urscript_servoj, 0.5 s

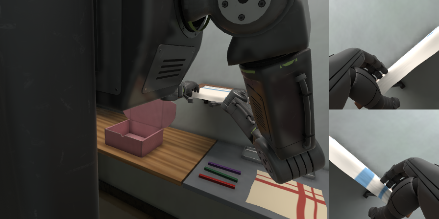R joints 24 20 -37 91 -36 -33 65, 653 -110 319, 74 7 -67, 67 6 74, 44, tips 12 11 104, 18 68 106, 3 68 105, -11 68 102, -23 70 92. L joints 35 23 -56 89 -39 -45 81, 651 73 319, 74 -6 -67, -67 6 -74, 44, tips 12 -11 105, 17 -68 105, 3 -67 105, -11 -68 102, -23 -69 92. Torso joints 943. Base. Camera -227 -265 528, 84 46 -29, 50 -86 7
servoj([0.4230, 0.3463, -0.6441, 1.5877, -0.6227, -0.5715, 1.1311]) # right
rq_move(114) # right
set_thumb([0.012, 0.011, 0.104]) # right
set_index([0.018, 0.068, 0.106]) # right
set_middle([0.003, 0.068, 0.105]) # right
set_ring([-0.011, 0.068, 0.102]) # right
set_little([-0.023, 0.070, 0.092]) # right
servoj([0.6124, 0.4096, -0.9769, 1.5584, -0.6853, -0.7822, 1.4196]) # left
rq_move(116) # left
set_thumb([0.012, -0.011, 0.105]) # left
set_index([0.017, -0.068, 0.105]) # left
set_middle([0.003, -0.067, 0.105]) # left
set_ring([-0.011, -0.068, 0.102]) # left
set_little([-0.023, -0.069, 0.092]) # left
set_torso([0.943])
set_base([0.000, 0.000, 0.0000])

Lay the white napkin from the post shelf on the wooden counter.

servoj([0.3324, 0.2199, -0.4924, 1.5079, -1.0395, -0.3838, 1.3553]) # right
rq_move(159) # right
set_thumb([0.013, 0.020, 0.104]) # right
set_index([0.018, 0.062, 0.105]) # right
set_middle([0.003, 0.062, 0.105]) # right
set_ring([-0.011, 0.059, 0.102]) # right
set_little([-0.023, 0.061, 0.092]) # right
servoj([0.5616, 0.3665, -0.9436, 1.4759, -1.0020, -0.7277, 1.6427]) # left
rq_move(158) # left
set_thumb([0.013, -0.020, 0.104]) # left
set_index([0.017, -0.063, 0.105]) # left
set_middle([0.003, -0.064, 0.104]) # left
set_ring([-0.011, -0.059, 0.102]) # left
set_little([-0.023, -0.062, 0.092]) # left
